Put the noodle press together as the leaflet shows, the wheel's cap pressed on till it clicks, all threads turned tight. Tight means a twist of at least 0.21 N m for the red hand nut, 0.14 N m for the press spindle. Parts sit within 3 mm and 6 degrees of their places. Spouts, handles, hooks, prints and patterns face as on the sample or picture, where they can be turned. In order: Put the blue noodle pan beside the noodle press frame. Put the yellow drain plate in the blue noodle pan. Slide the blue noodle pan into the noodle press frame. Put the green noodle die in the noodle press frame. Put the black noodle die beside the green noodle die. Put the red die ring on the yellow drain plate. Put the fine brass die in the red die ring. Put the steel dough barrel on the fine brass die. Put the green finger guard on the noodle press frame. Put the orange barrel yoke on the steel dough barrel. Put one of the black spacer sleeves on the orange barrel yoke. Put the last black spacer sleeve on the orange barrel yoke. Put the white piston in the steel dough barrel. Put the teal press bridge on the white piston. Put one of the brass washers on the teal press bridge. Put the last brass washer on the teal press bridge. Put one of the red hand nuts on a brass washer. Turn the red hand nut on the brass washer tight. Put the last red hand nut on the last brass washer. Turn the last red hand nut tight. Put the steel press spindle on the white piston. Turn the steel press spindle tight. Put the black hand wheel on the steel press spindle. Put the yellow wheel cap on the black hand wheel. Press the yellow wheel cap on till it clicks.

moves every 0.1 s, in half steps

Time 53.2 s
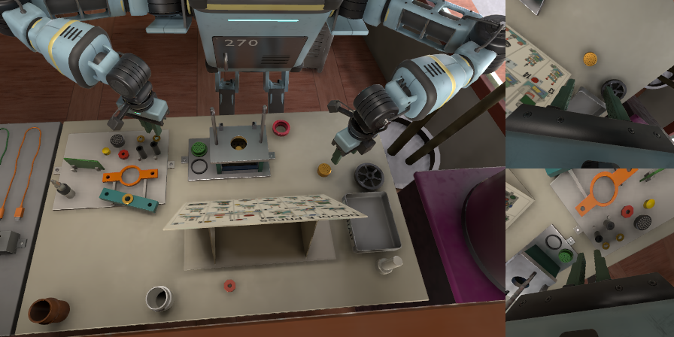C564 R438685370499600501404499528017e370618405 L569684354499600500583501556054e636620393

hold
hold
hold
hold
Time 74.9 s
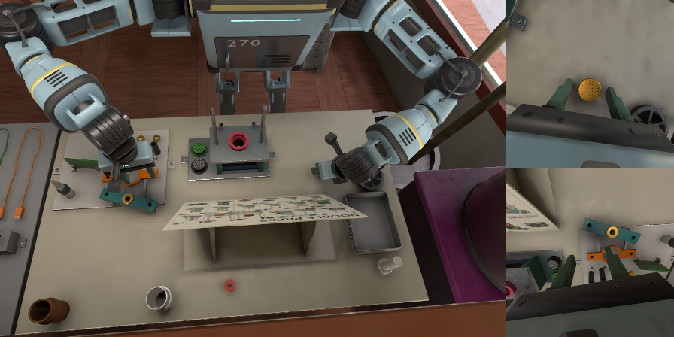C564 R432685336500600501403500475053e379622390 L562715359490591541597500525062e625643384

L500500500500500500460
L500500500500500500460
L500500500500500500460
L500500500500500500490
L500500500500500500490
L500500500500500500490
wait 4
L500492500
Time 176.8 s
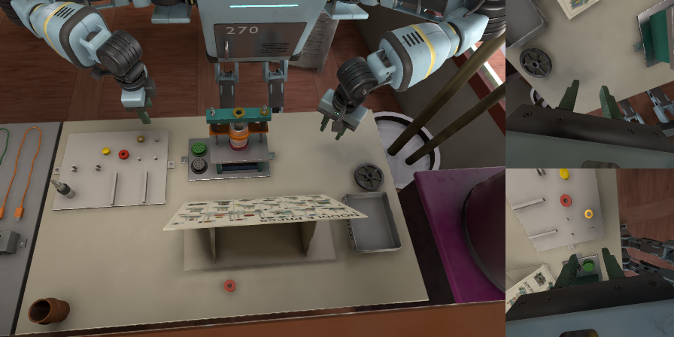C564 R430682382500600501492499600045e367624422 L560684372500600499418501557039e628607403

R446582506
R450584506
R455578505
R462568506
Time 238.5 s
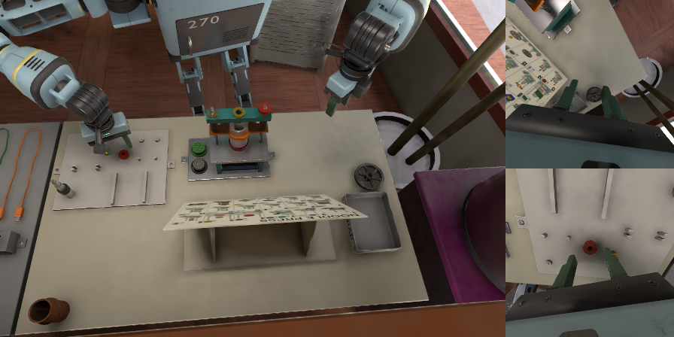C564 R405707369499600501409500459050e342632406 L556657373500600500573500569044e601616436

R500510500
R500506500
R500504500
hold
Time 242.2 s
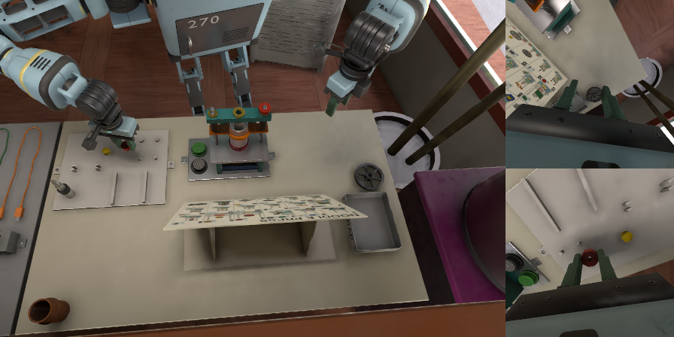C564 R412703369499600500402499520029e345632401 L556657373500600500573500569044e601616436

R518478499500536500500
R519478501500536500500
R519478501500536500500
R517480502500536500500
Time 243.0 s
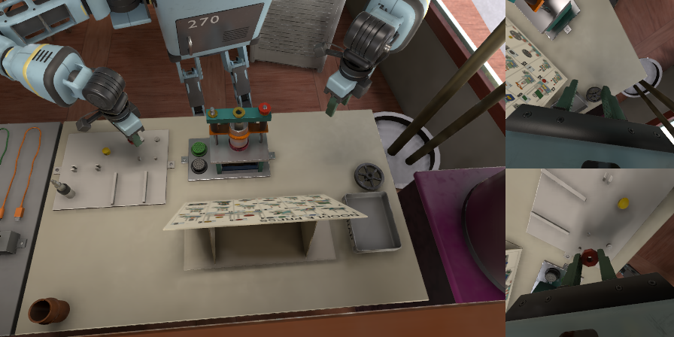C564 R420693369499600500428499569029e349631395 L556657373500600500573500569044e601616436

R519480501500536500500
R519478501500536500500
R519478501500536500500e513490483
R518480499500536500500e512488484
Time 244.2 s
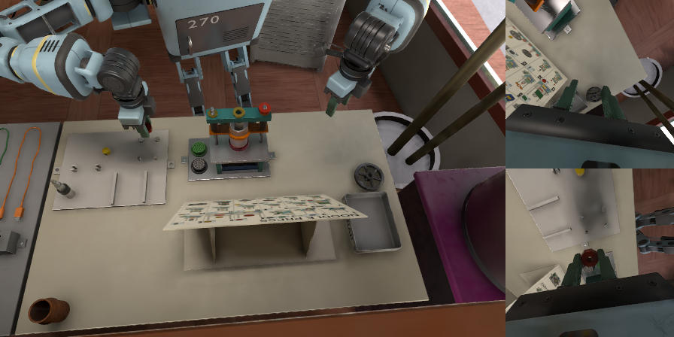C564 R433679369499600501502499600029e358628384 L556657373500600500573500569044e601616436

R521478500500536500500e516486484
R521480500500536500500e514484485
R521480500500536500500
R519480501500536500500
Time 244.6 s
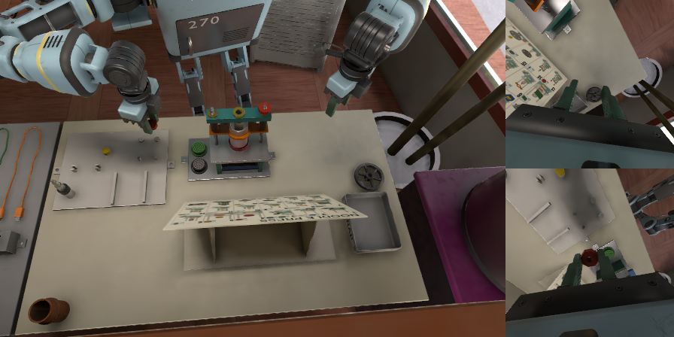C564 R438675369499600501530500595029e362625381 L556657373500600500573500569044e601616436

R519480501500536500500
R521480500500536500500
R521480500500536500500
R521480500500536500500
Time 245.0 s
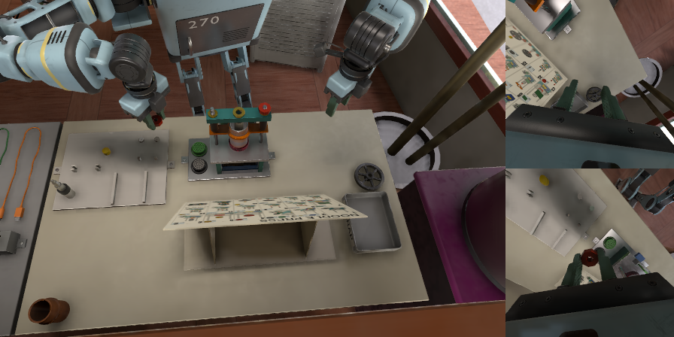C564 R442670369499600501555500584029e366623377 L556657373500600500573500569044e601616436

R521480500500536500500
R521480500500536500500
R521482500499536498500
R521482500499536498500e516484491
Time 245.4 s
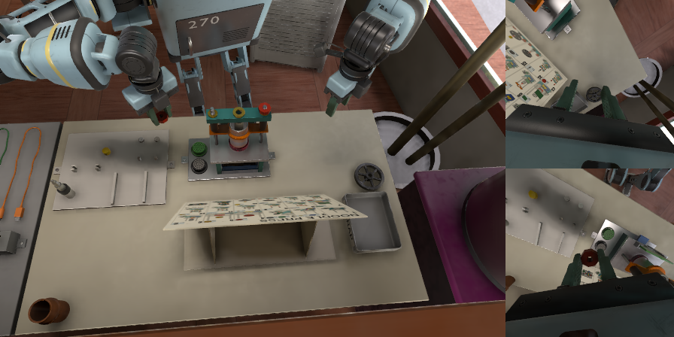C564 R446666369499600501576500565029e370621375 L556657373500600500573500569044e601616436

R521482500500536500500e522478490
R521480500500536500500
R522482501500536500500
R522482501500536500500
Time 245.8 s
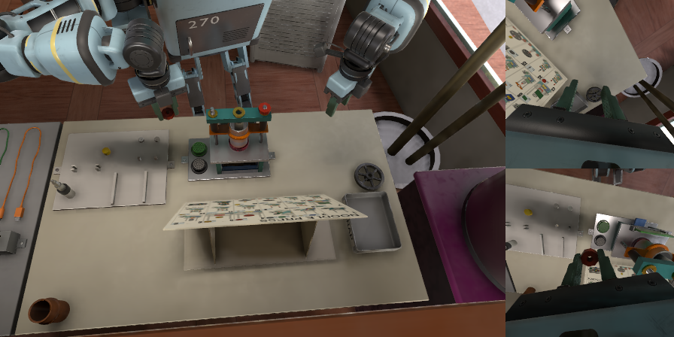C564 R451662369499600501591501542029e375617372 L556657373500600500573500569044e601616436

R521482500500536500500
R521482500500536500500
R521482500500536500500
R523482500500536500500
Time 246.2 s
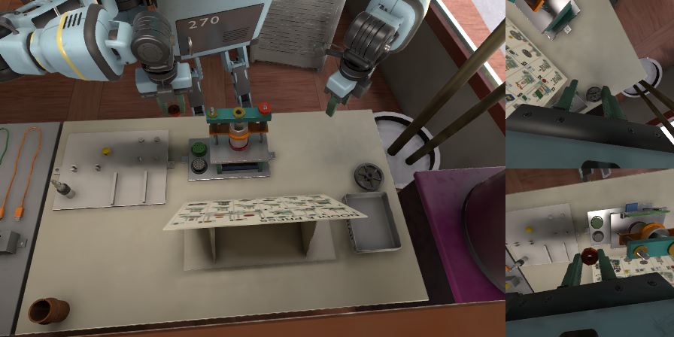C564 R456658369499600501599501515029e380614370 L556657373500600500573500569044e601616436

R523484500500536500500
R522484499500536500500
R522484499500536500500
R523484500500536500500
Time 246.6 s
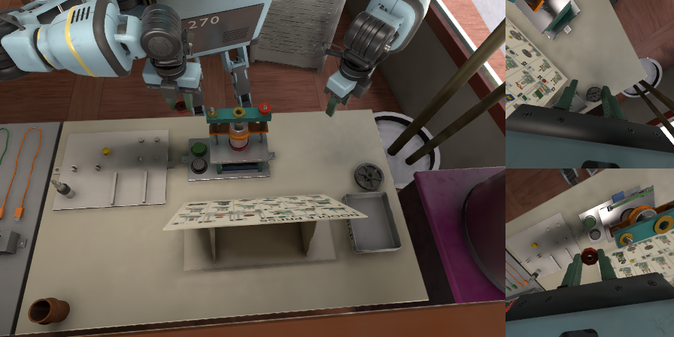C564 R461654369499600501599501487029e385611368 L556657373500600500573500569044e601616436

R524486502500536500500e521476497
R525486499500536500500e521478497
R525486499500536500500
R525490499500536500500
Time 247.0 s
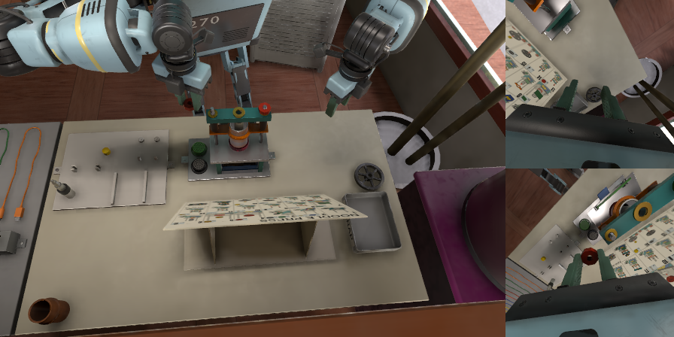C564 R466651369499600501592501460029e390607367 L556657373500600500573500569044e601616436

R526488501499534498500
R526492501500534500500
R528492500500536500500
R528492500500536500500
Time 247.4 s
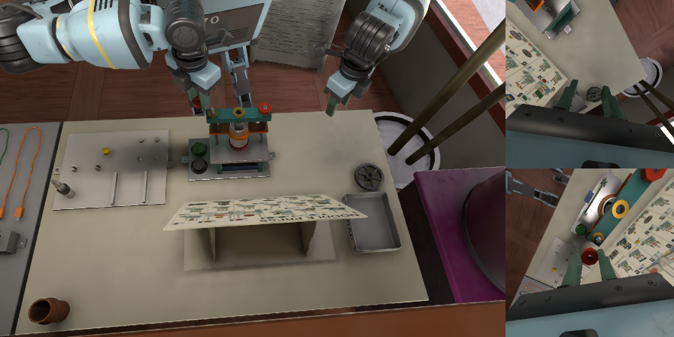C564 R472649369499600500578501437029e396604367 L556657373500600500573500569044e601616436

R528494500500536500500
R526498501500534500500
R523500500500530500500
R514504501499520498500
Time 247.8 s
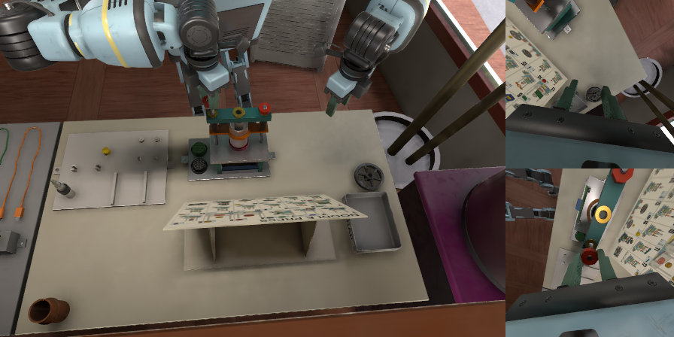C564 R478649369499600500560501420029e401602366 L557657373500600500573500569044e601616436

R509508499499512498500
R504510500500506500500
R502510499
R500506500
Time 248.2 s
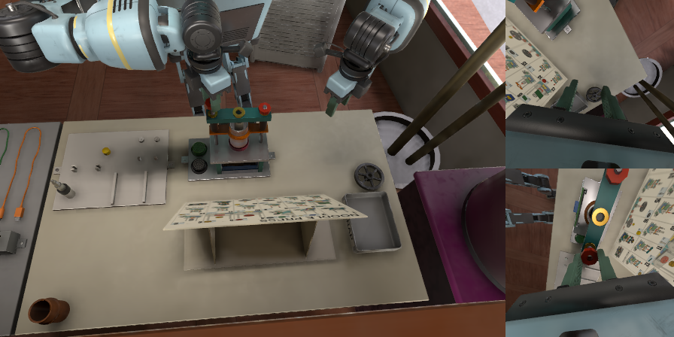C564 R479651369499600500557501418029e403602366 L556657373500600500573500569044e601616436

R500502500500500500500
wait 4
R498500501
R498502501
R500506500
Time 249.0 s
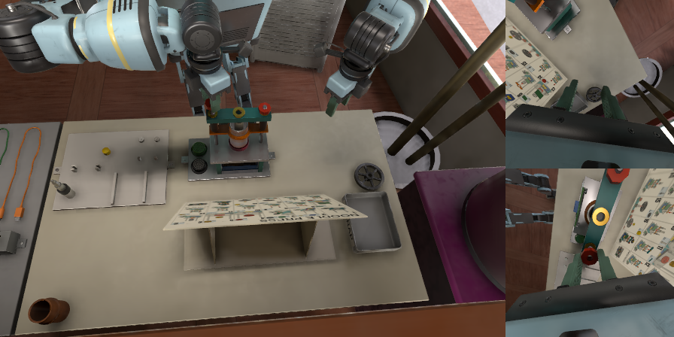C564 R479651369499600500557500418029e402603366 L556657373500600500573500569044e601616436

R500510500501500502500
R500512500
R500512500
R500512500
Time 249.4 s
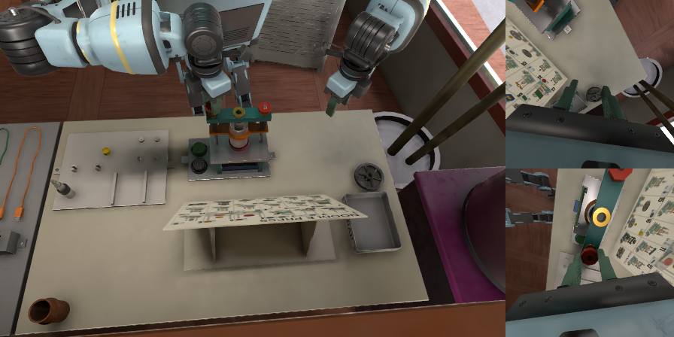C564 R479654369499600501557501418029e403604365 L557657373500600500573500569044e601616436

R500512500
R500510500
R500510500
R500510500e497494502
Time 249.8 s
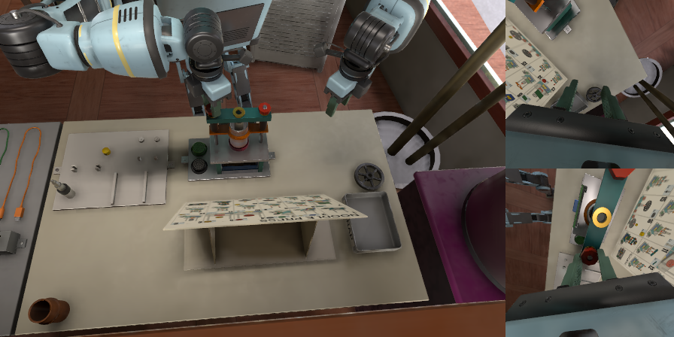C564 R479656369499600501557501418029e403605365 L556657373500600500573500569044e601616436

Re499492503
R500500500e501508497
hold
hold
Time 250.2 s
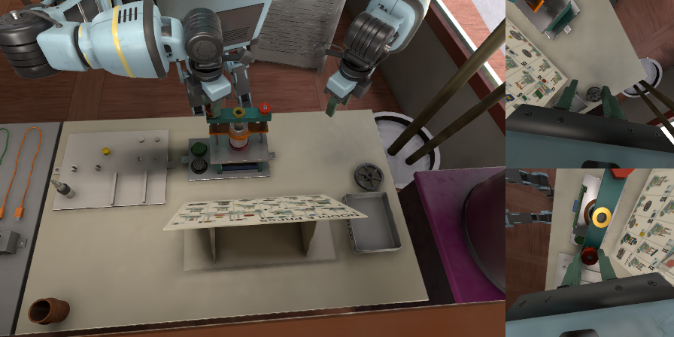C564 R479656369499600501557501418029e403605365 L556657373500600500573500569044e601616436

hold
hold
hold
R500500500500524500500
R500500500498544501500
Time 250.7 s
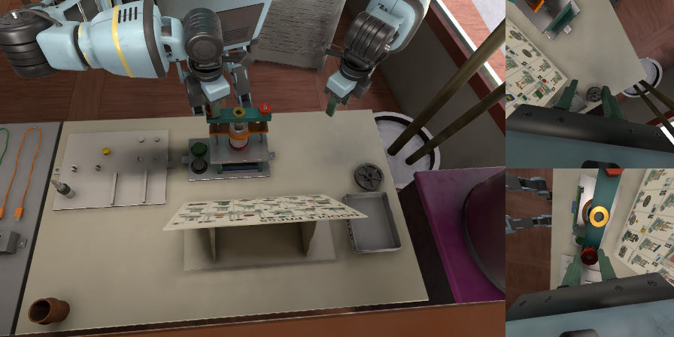C564 R479656369499600500547501412029e403605365 L556657373500600500573500569044e601616436

R500500500498532501500
R500500500500512500500
hold
hold
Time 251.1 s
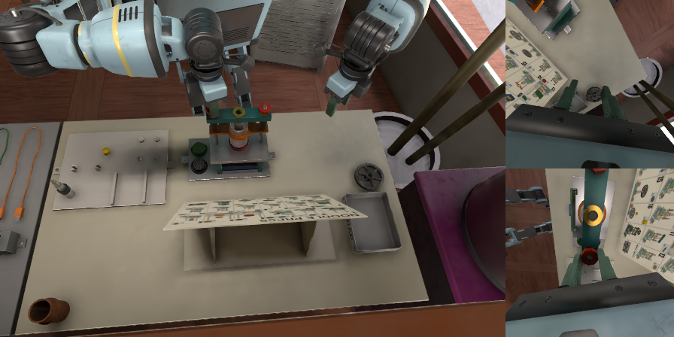C564 R479656369499600500538501407029e403604365 L556657373500600500573500569044e601616436

R500500500500454500510
R501502502500408500500
R500502500500392500500
R500500500500390500500e500516496
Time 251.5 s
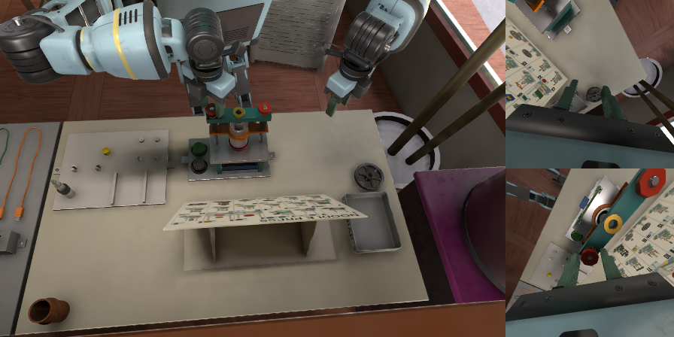C564 R479656369499600500586501449039e403607364 L556657373500600500573500569044e601616436

R500500500500390500500
R500500500500390500500
R500502500501390502500e502512496
R500502500501390502500
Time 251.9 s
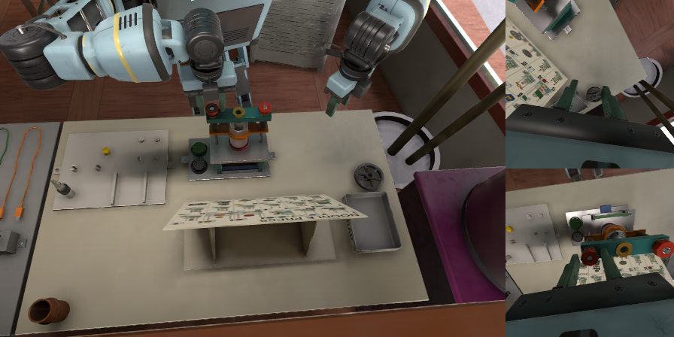C564 R479657369498600500595502530039e403611363 L556657373500600500573500569044e601616436

R500502500502390499500
R500500500502390499500
R500500500500390500500
R500502500500390500500e503510498
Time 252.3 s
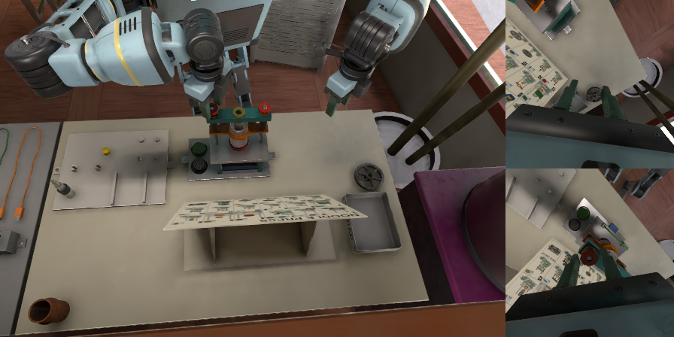C564 R479657369499600500542500591039e404615362 L556657373500600500573500569044e601616436

R500502500500390500500
R500500500500390500500
R500502500501390502500
R500502500501390502500
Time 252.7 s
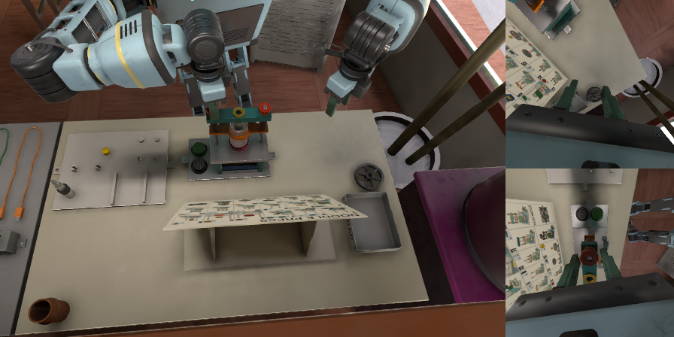C564 R479657369498600500460499592039e405618362 L556657373500600500573500569044e601616436

R500502500500390500500e502510499
R500500500500390500500
R500500500502390499500
R500502500503390501500
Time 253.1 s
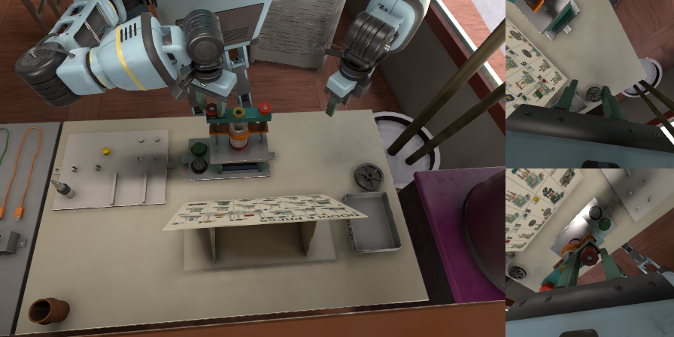C564 R479657369499600500405499533039e405621361 L556657373500600500573500569044e601616436

R500500500500390500500e497486502
R500502500500390500500
R500500500500390500500e500500500
R500502500501390502500
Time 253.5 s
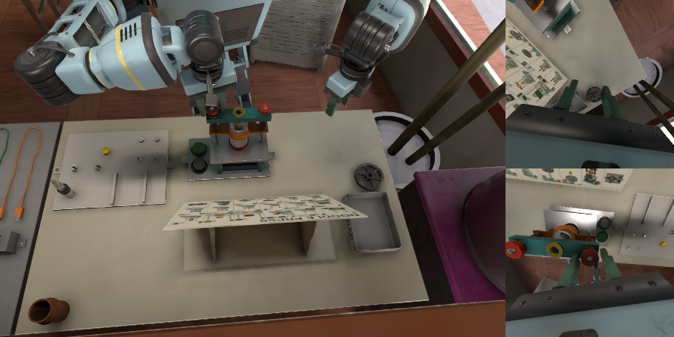C564 R479657369499600500412499452039e405620361 L556657373500600500573500569044e601616436

R500500500500390500500
R500500500500394500500e500502500
R500500500500412500500e499482503
R500500500500440500461
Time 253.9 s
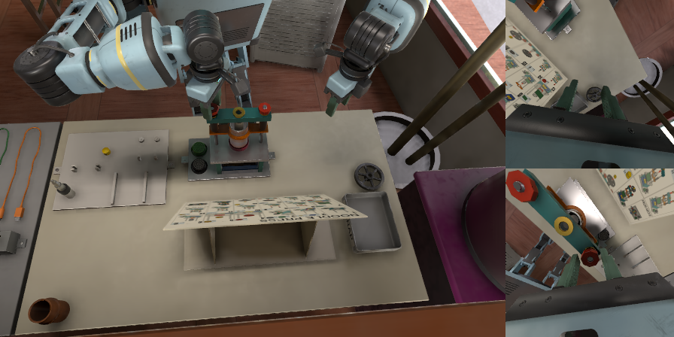C564 R479657369499600500466500406038e405620361 L556657373500600500573500569044e601616436

R500502500500508500500e497488502
R500502500500574500500e497486502
R501502502500602500500
R501502502500606500500
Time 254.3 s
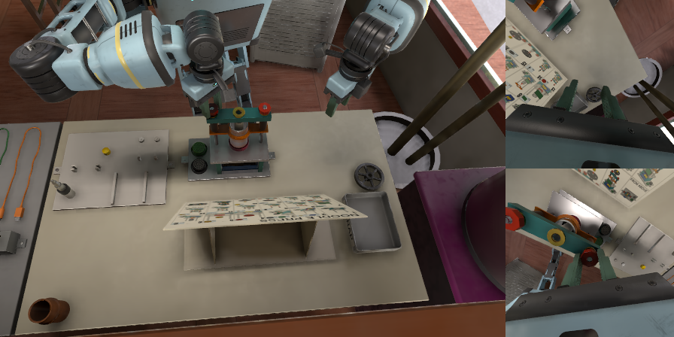C564 R479657369499600500424499435029e404618362 L556657373500600500573500569044e601616436

R501502502500608500500e499486503
R501502502500608500500
R501502502500608500500
R501502502500606500500e499486503
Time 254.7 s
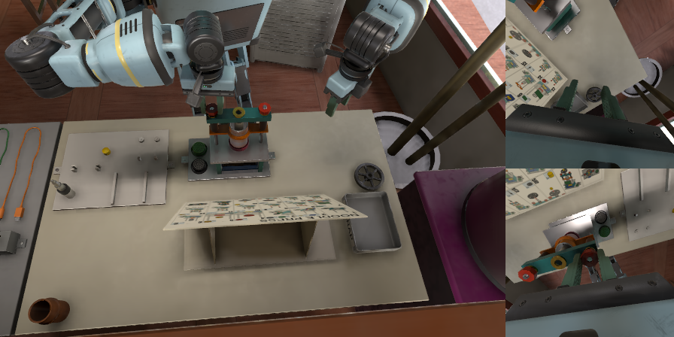C564 R479658369498600500401498511029e404615362 L556657373500600500573500569044e601616436

R501502502498606501500
R501502502498606501500
R501502502498608501500e498482504
R501502502499606498500
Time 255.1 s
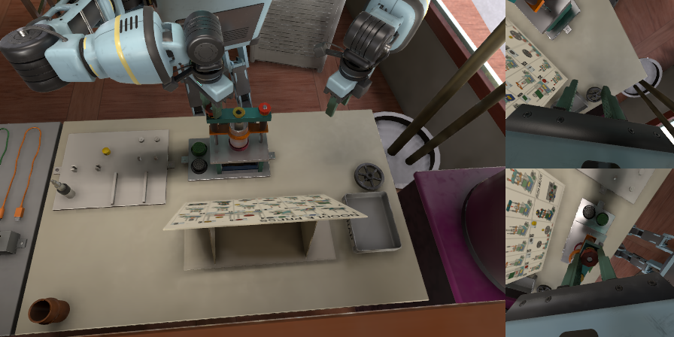C564 R478658369498600500439499579029e403611363 L556657373500600500573500569044e601616436

R501502502497606499500
R501502502498608501500
R501502502498606501500e499482503
R501502502497606499500
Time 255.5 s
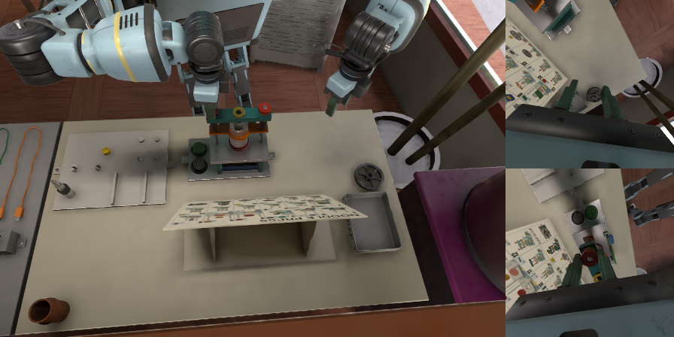C564 R478658369498600501515500599029e403608364 L556657373500600500573500569044e601616436

R501502502497608499500
R501502502498608501500e497478506
R501502502498606501500
R501502502498606501500
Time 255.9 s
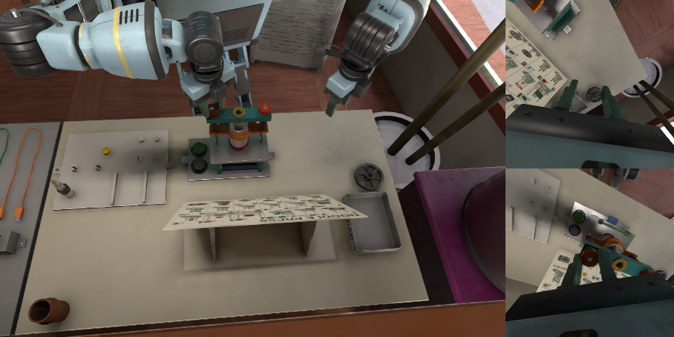C564 R479658369499600501582501557029e402604365 L556657373500600500573500569044e601616436

R501502502498606501500
R501502502498606501500e502476508
R501502502498606501500
R501502502498606501500
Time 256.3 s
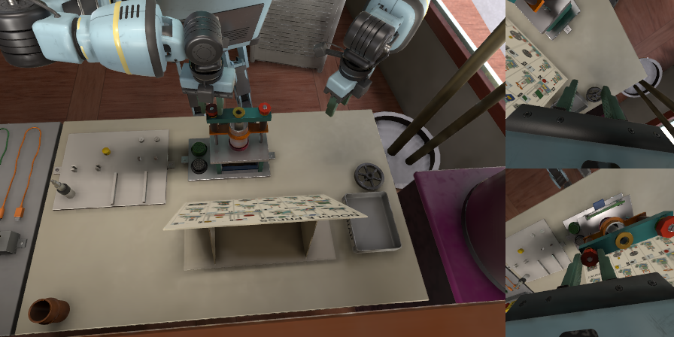C564 R479658369499600501598501480029e402600366 L556657373500600500573500569044e601616436

R501502502498606501500
R501502502498606501500e503474510
R501502502498606501500
R501502502498600501500
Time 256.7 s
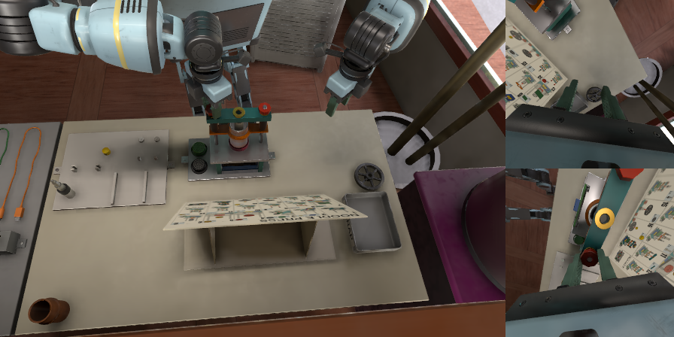C564 R479658369499600500554501416029e403595368 L556657373500600500573500569044e601616436

R501502502498562501500
R501502502500520500500
hold
R501502502500500500500
hold
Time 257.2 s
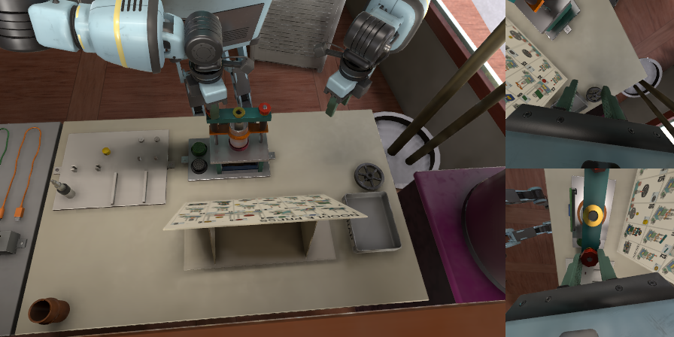C564 R479658369499600500537501407029e403594369 L556657373500600500573500569044e601616436

R500500500
hold
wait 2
R500500500500452500510
R501500502500406500500
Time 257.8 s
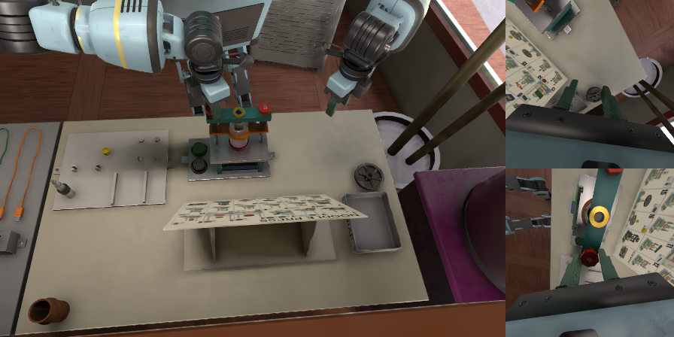C564 R479658369499600500559501419038e403595368 L556657373500600500573500569044e601616436

R500502500500392500500
R500502500500390500500e500518493
R500500500501390502500
R500498500501390502500
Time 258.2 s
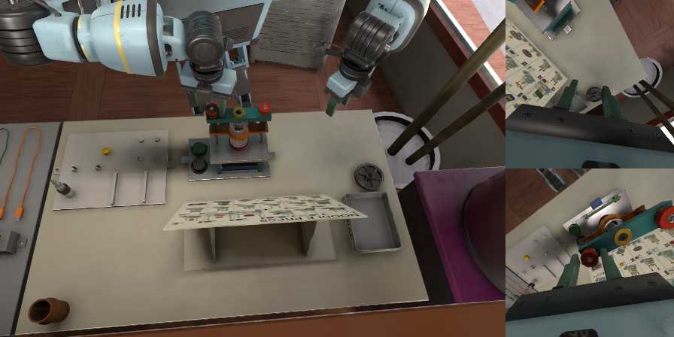C564 R479658369498600500599502489039e403600367 L556657373500600500573500569044e601616436

R500500500500390500500
R500500500500390500500
R500500500500390500500e497516495
R500502500502392499500
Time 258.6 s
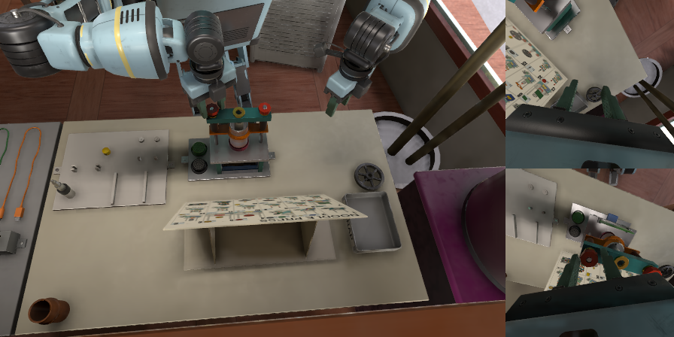C564 R479658369499600500575501566039e403604365 L556657373500600500573500569044e601616436

R500500500503390501500
R500500500501390502500e504514495
R500500500500390500500
R500500500500390500500
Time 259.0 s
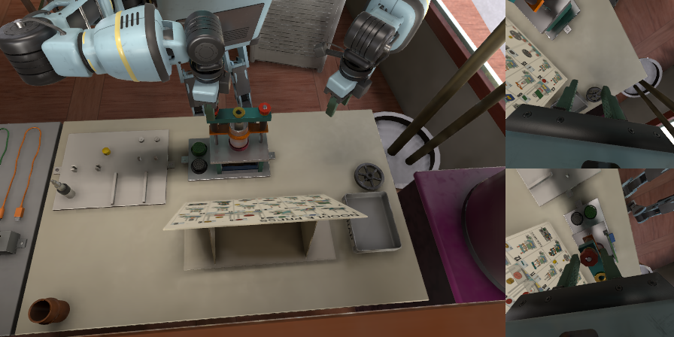C564 R479658369498600500501500600039e403608364 L557657373500600500573500569044e601616436

R500500500500390500500e502514496
R500502500502390499500
R500500500501390502500
R500500500500390500500e501512497
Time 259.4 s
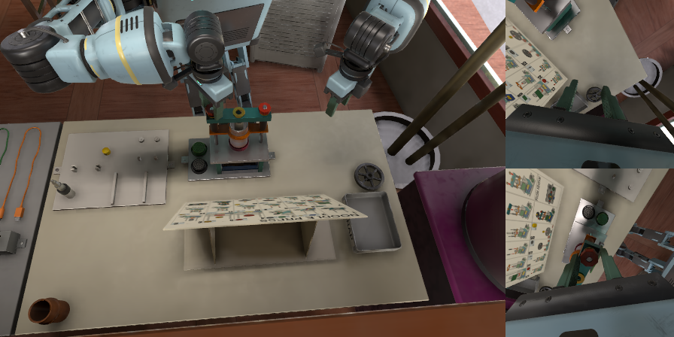C564 R479658369498600500427499568039e403612363 L556657373500600500573500569044e601616436

R500500500502390499500
R500500500501390502500
R500500500501390502500
R502500499500390500500e503512498
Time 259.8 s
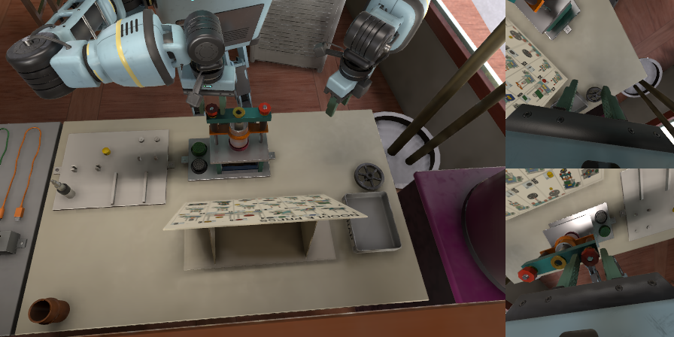C564 R479658369498600500400498492039e404615362 L556657373500600500573500569044e601616436

R500502500500390500500
R500500500500390500500
R500502500503390501500e503510498
R500498500501392502500
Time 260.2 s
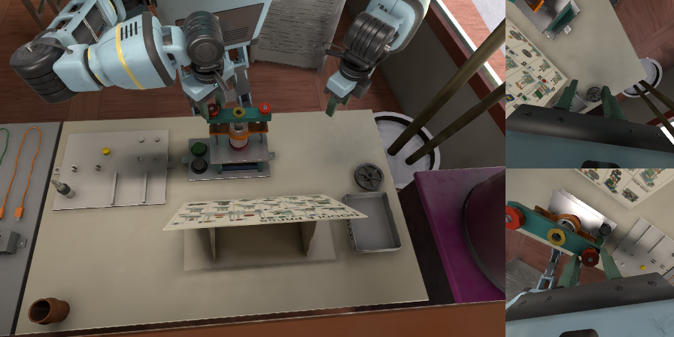C564 R479658369499600500440499420039e404618362 L556657373500600500573500569044e601616436

R500500500500412500500
R500500500500442500461
R500500500500508500500
R500500500500574500500
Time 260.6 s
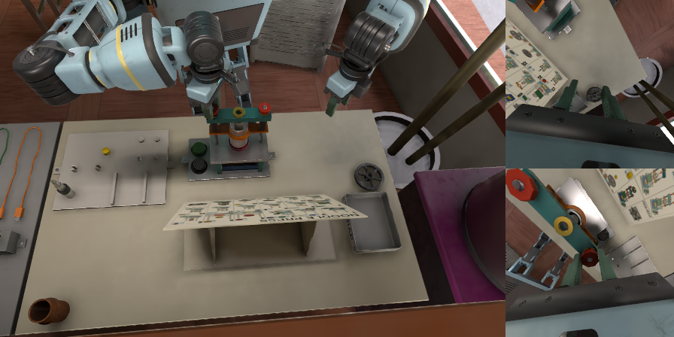C564 R479658369499600500454499411029e405620361 L556657373500600500573500569044e601616436

R501500502500602500500e497486502
R501500502500606500500
R501500502500608500500
R501500502499606498500e498482504
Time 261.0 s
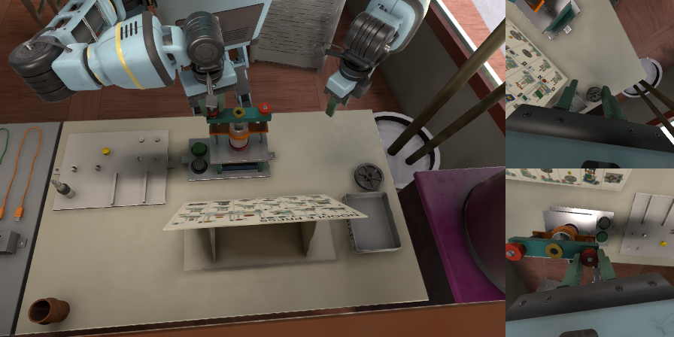C564 R479658369498600500404499471029e404617362 L556657373500600500573500569044e601616436

R501500502497606499500
R501500502498606501500
R501500502500606500500
R501500502500606500500e498482504
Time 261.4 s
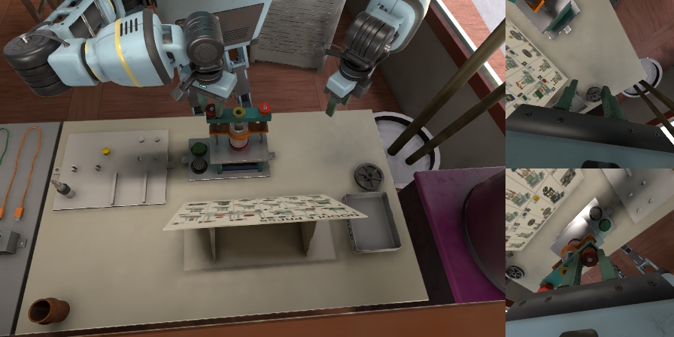C564 R478658369498600500413498549029e404614362 L556657373500600500573500569044e601616436

R501500502498606501500
R501500502497608499500
R501500502499606498500
R501500502499606498500e496482505
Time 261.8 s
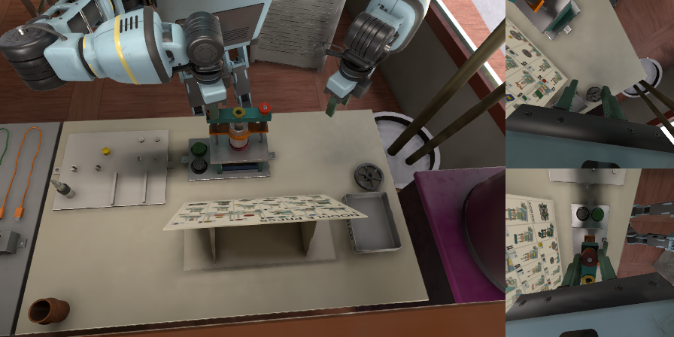C564 R478658369498600501475499597029e403611363 L556657373500600500573500569044e601616436

R501500502498606501500
R501500502498608501500
R501500502497606499500
R501500502497606499500e501480506
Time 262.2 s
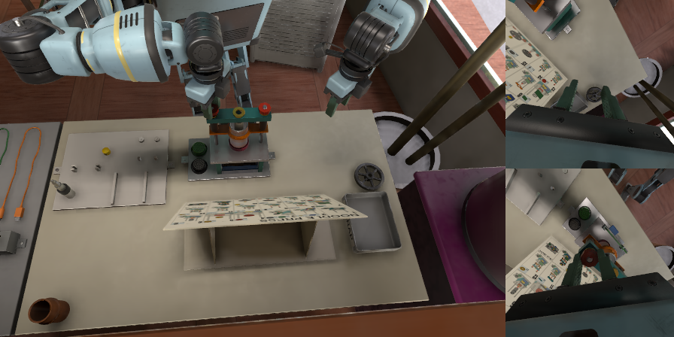C564 R478658369499600501553500585029e403608364 L556657373500600500573500569044e601616436

R501500502498606501500
R501500502498606501500
R501500502498606501500e501480506
R501500502498606501500
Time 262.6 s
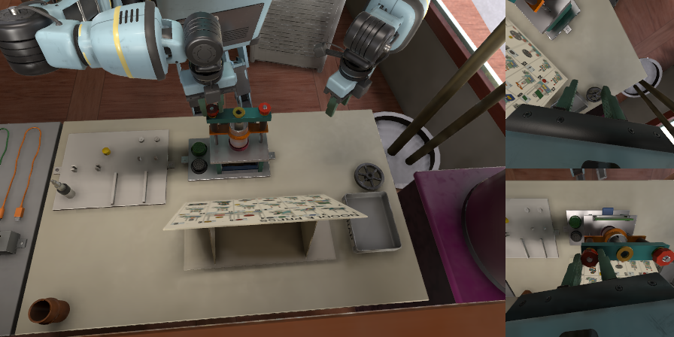C564 R479658369499600501598501520029e402603365 L556657373500600500573500569044e601616436

R500500500498606501500
R500500500498606501500e502478508
R500500500498606501500
R500500500498606501500
